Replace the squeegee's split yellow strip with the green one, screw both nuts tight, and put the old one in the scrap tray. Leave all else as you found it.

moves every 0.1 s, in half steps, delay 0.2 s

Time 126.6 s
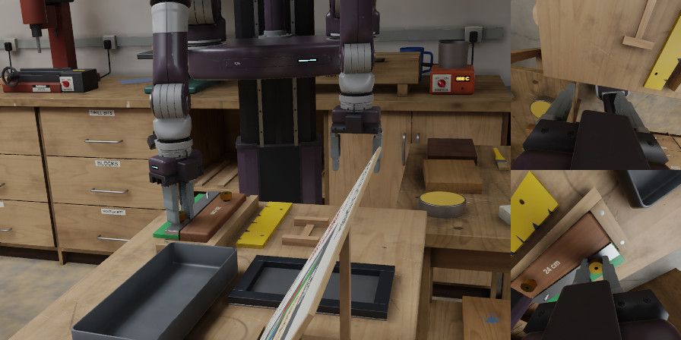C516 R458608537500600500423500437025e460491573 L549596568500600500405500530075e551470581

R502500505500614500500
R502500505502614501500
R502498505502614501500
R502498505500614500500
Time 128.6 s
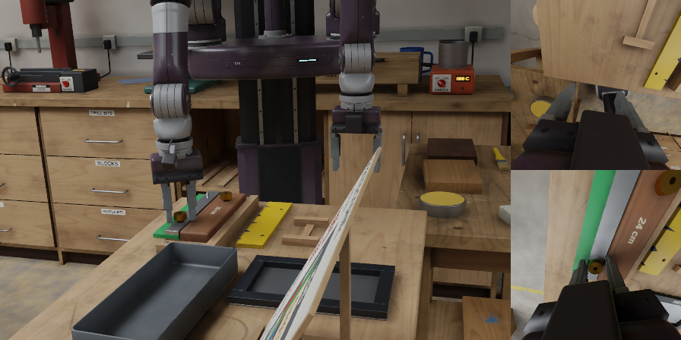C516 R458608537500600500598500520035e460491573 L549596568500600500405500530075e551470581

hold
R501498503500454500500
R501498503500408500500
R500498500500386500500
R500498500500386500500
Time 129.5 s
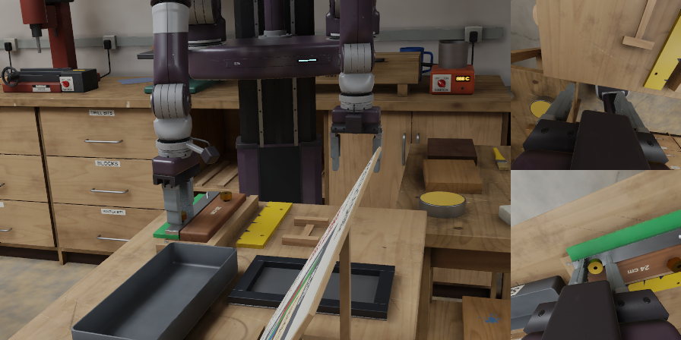C516 R458608537500600500533500595035e460491573 L549596568500600500405500530075e551470581

R499498502500388500500
R499498502500386500500
R501498503501386498500
R501498503501384498500
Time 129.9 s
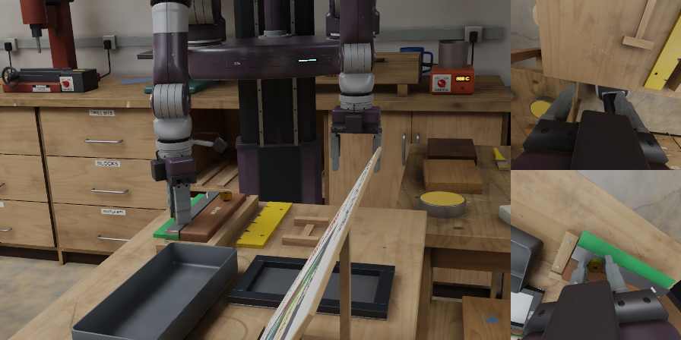C516 R458608537499600500452500588035e460491573 L549596568500600500405500530075e551470581

R502498501500386500500
R500498500500386500500
R499498502500386500500
R499498502501386498500
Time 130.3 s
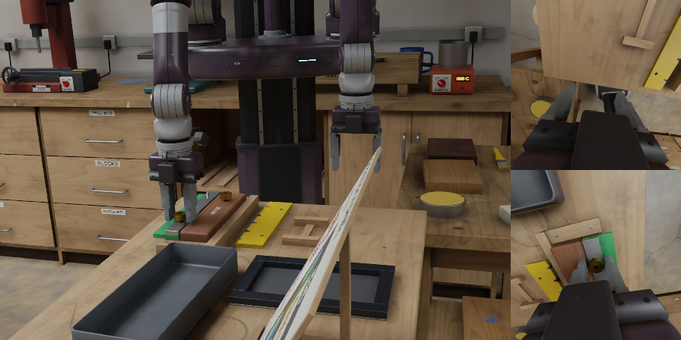C516 R458608537500600500406500533035e460491573 L549596568500600500405500530075e551470581

R501498503501386498500
R501498503498384499500
R501498503498386499500
R501498503500386500500
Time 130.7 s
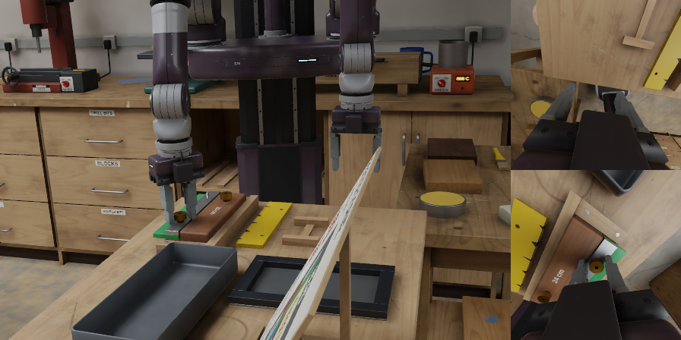C516 R458608537500600500418500443035e460491573 L549596568500600500405500530075e551470581

R499498502500386500500
R499498502500384500500
R499498502500386500500
R501498503500386500500
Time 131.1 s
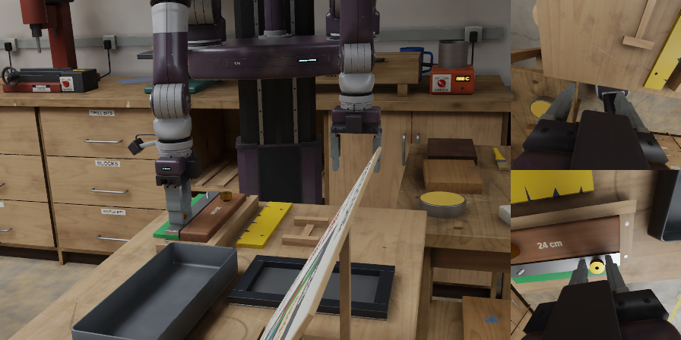C516 R458608537500600500486500401035e460491573 L549596568500600500405500530075e551470581

R502498501498386499500
R502498501498394499481
R499500502500430500500
R498500504
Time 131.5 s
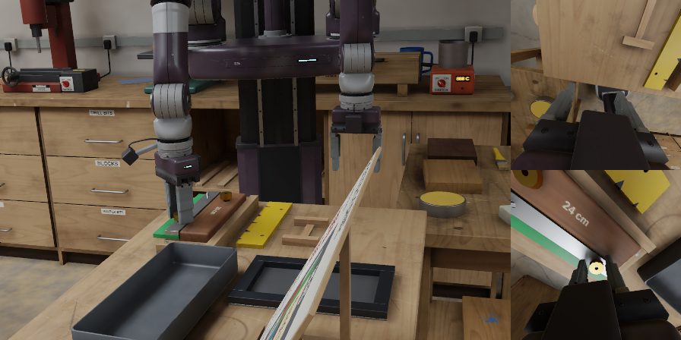C516 R458608537500600500564500423035e460491573 L549596568500600500405500530075e551470581

hold
hold
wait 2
R498500504500546500500
R498500504500592500500
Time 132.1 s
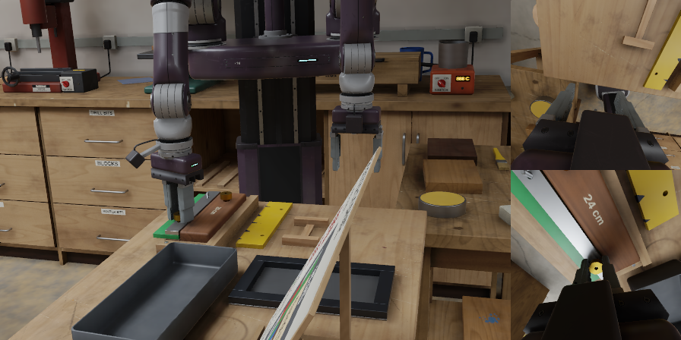C516 R458608537500600500578500437024e460491573 L549596568500600500405500530075e551470581

R498500504500612500500
R498500504500616500500
R500500504500616500500
R500500504500616500500
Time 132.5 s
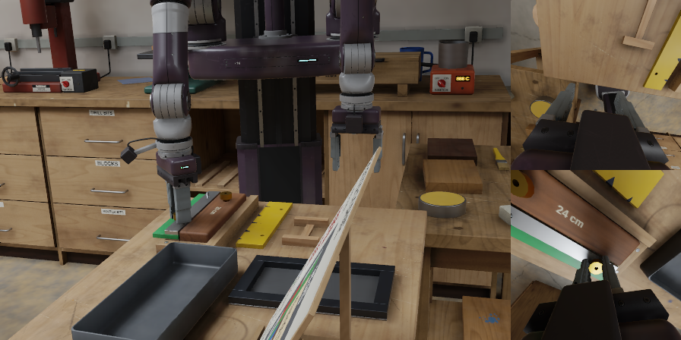C516 R458608537500600500536500407024e460491573 L549596568500600500405500530075e551470581

R500500504500614500500
R500500504502614501500
R500500504502614501500
R499500506502616501500
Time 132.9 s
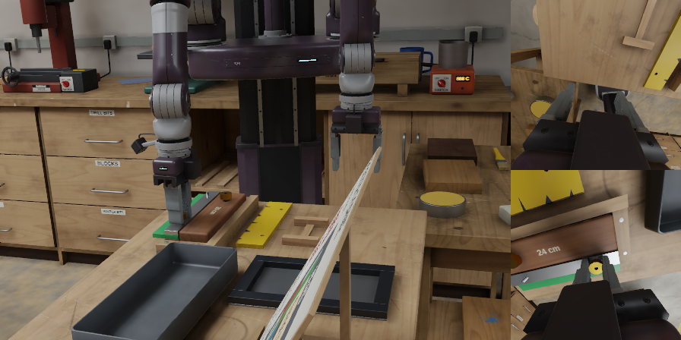C516 R458608537500600500455500411024e460491573 L549596568500600500405500530075e551470581

R499500506500616500500
R501500507500616500500
R501500507502616501500
R501500507502616501500
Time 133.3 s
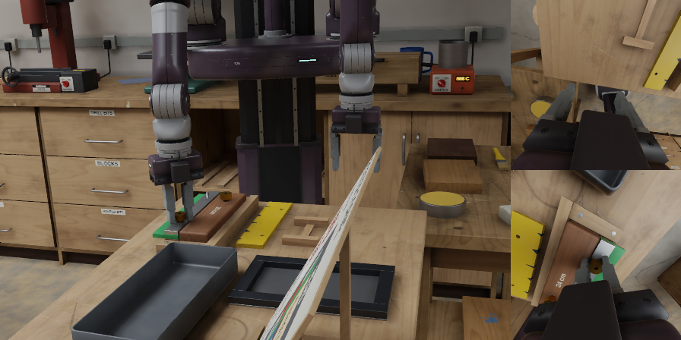C516 R458608537500600500404500473024e460491573 L549596568500600500405500530075e551470581

R502500505502614501500
R502500505500616500500
R504500506500616500500
R504500506500616500500
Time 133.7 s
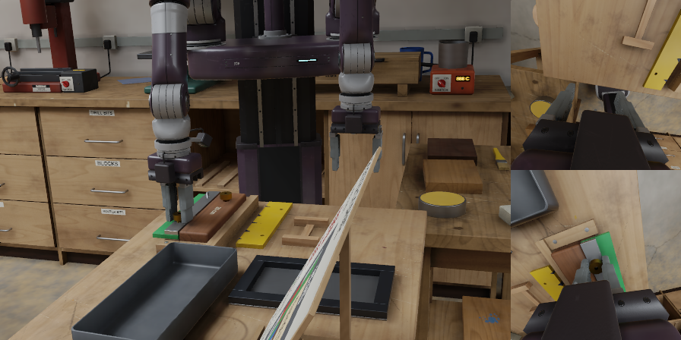C516 R458608537500600500415500553024e460491573 L549596568500600500405500530075e551470581

R502500505502614501500
R502500505502616501500
R502500505500614500500
R503500503500616500500
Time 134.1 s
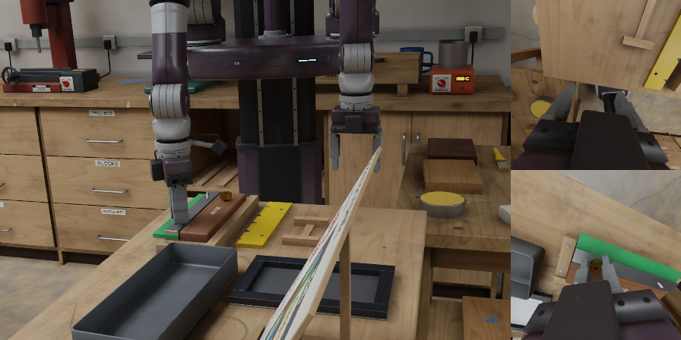C516 R458608537500600500483500598024e460491573 L549596568500600500405500530075e551470581

R503500503500614500500
R503500503500616500500
R503500503500616500500
R503500503500608500511
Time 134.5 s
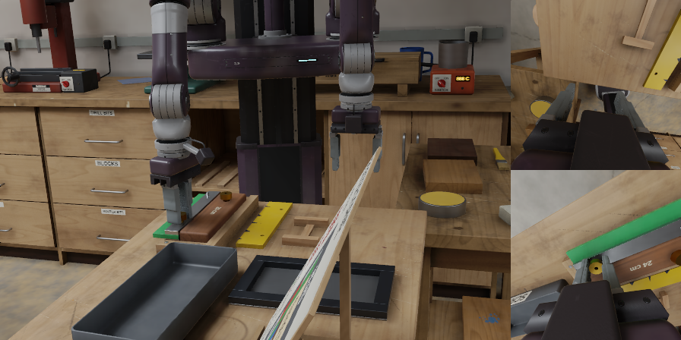C516 R458608537500600500561500579024e460491573 L549596568500600500405500530075e551470581

R501498503502568501500
R501498503500526500500
hold
hold
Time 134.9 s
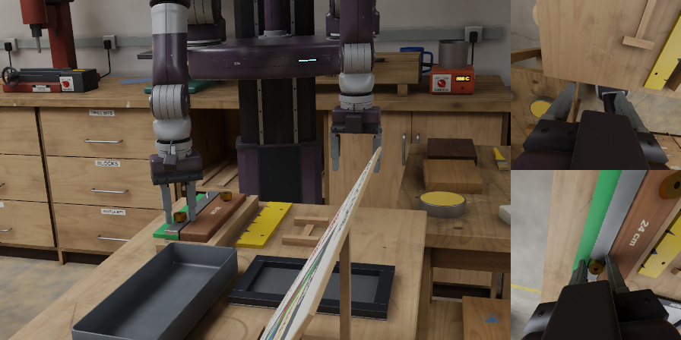C516 R458608537500600500598500521035e460491573 L549596568500600500405500530075e551470581

hold
R500498500500454500500
R500498500500408500500
R501498503500386500500
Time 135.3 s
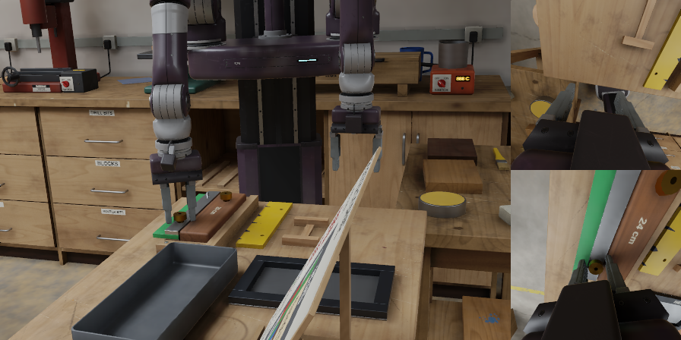C516 R458608537500600500598500519035e460491573 L549596568500600500405500530075e551470581

R501498503500386500500
R501498503500386500500
R499498502500386500500
R499498502501386498500
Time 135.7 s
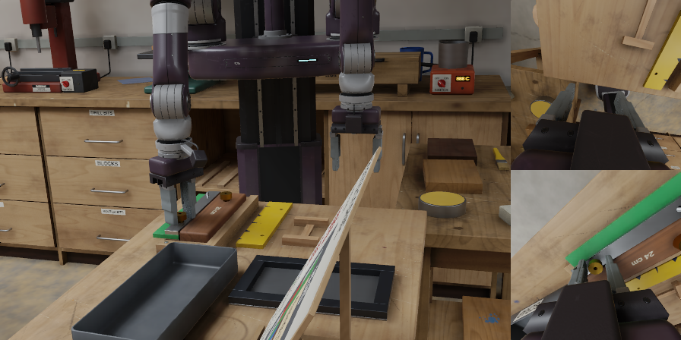C516 R458608537500600500568500574035e460491573 L549596568500600500405500530075e551470581

R499498502501386498500
R502498501500386500500
R502498501498384499500
R501498503501386498500
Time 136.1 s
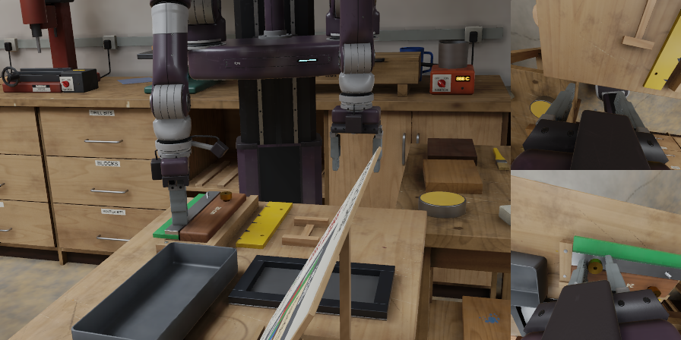C516 R458608537500600500482500598035e460491573 L549596568500600500405500530075e551470581

R498498504501386498500
R499498502500386500500
R499498502500386500500
R501498503500386500500
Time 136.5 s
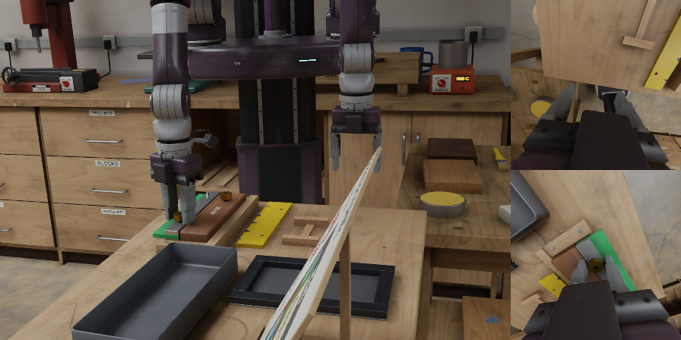C516 R458608537500600500415500552035e460491573 L549596568500600500405500530075e551470581

R501498503500384500500
R502498501500386500500
R501498503500386500500
R499498502501386498500
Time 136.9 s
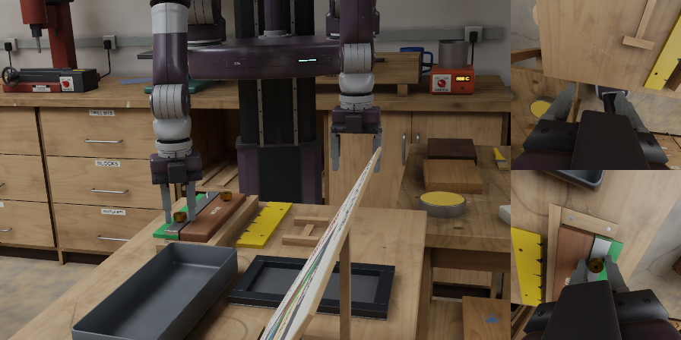C516 R458608537500600500404500472035e460491573 L549596568500600500405500530075e551470581

R499498502501386498500
R499498502500386500500
R502498501498386499500
R502498501498386499500
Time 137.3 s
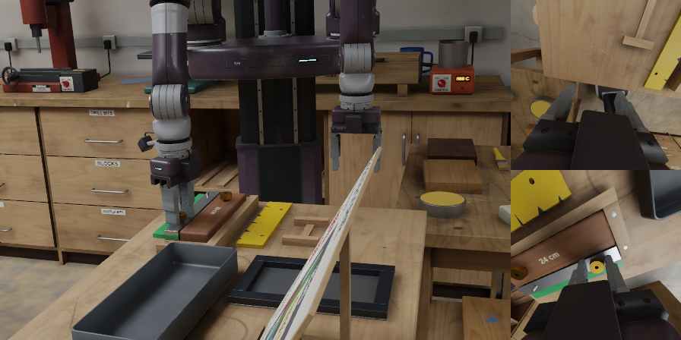C516 R458608537500600501456501410035e460491573 L549596568500600500405500530075e551470581

R501498503500384500500
R499498502500386500500
R499498502500392500500
R499498502498432499500
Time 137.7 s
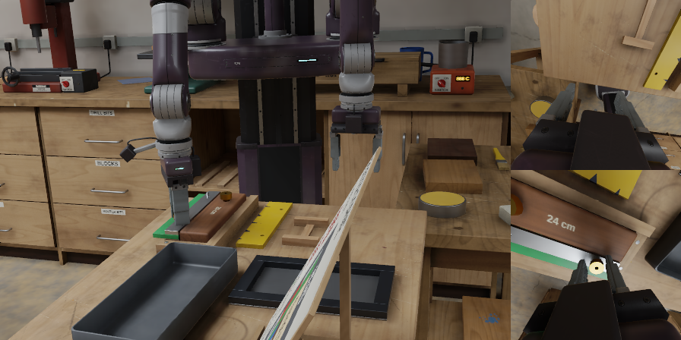C516 R458608537500600500537500407035e460491573 L549596568500600500405500530075e551470581

R501498503
R501498503500496500500
R501498503500500500481
R501500503
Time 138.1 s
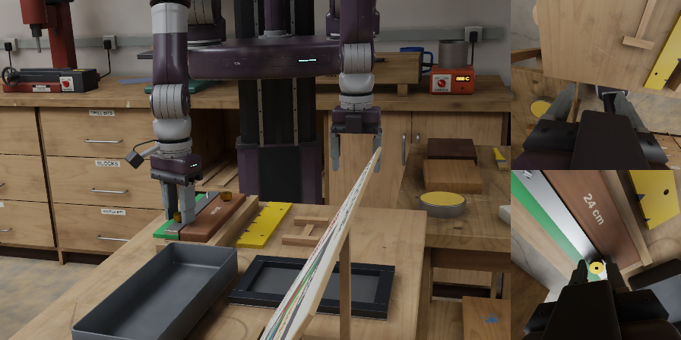C516 R458608537500600500578500437035e460491573 L549596568500600500405500530075e551470581

hold
hold
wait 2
R501500503500546500490
R501500503500594500500
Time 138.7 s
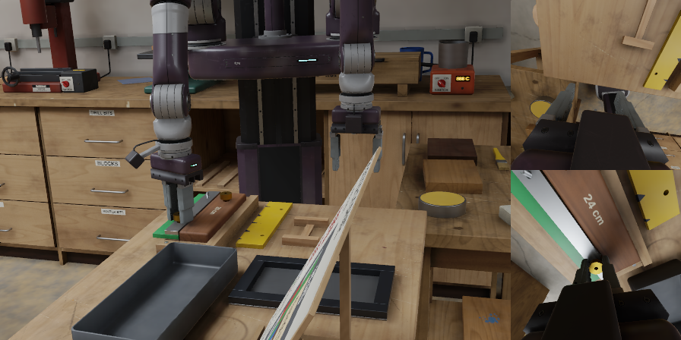C516 R458608537500600500578500437024e460491573 L549596568500600500405500530075e551470581

R501500503500614500500
R500500504500614500500
R500500504500614500500
R500500504502616501500
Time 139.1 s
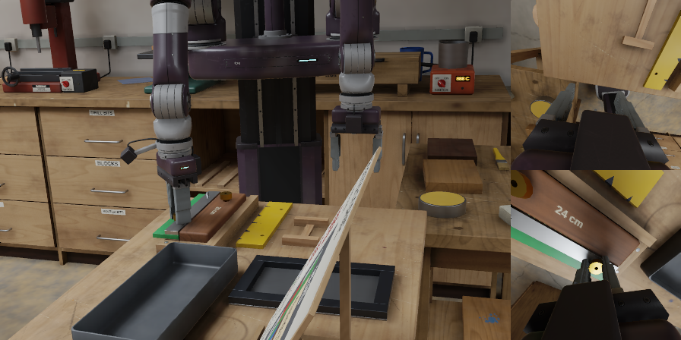C516 R458608537500600500545500411024e460491573 L549596568500600500405500530075e551470581

R500500504502616501500
R500500504500616500500
R500500504500614500500
R499500506500614500500
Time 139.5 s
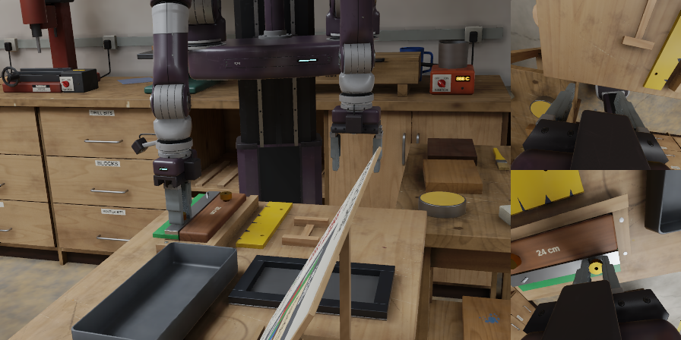C516 R458608537500600500455500411024e460491573 L549596568500600500405500530075e551470581

R499500506500616500500
R501500507500616500500
R501500507502614501500
R501500507502614501500
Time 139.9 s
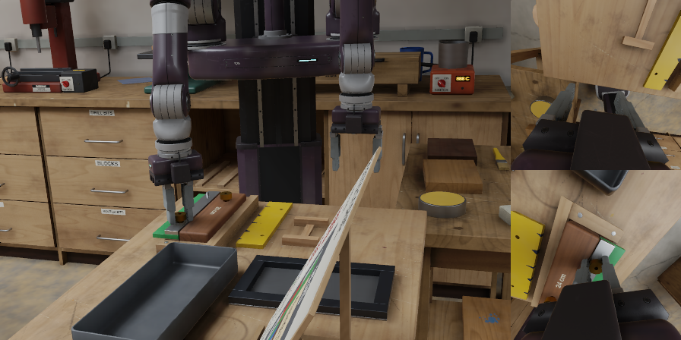C516 R458608537500600499404500474024e460491573 L549596568500600500405500530075e551470581

R502500505500614500500
R502500505500616500500
R502500505500614500500
R504500506500614500500
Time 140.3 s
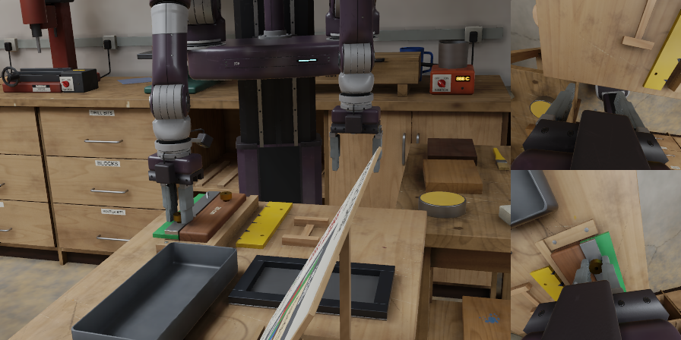C516 R458608537500600500416500554024e460491573 L549596568500600500405500530075e551470581

R504500506500614500500
R502500505500614500500
R502500505500614500500
R502500505500616500500
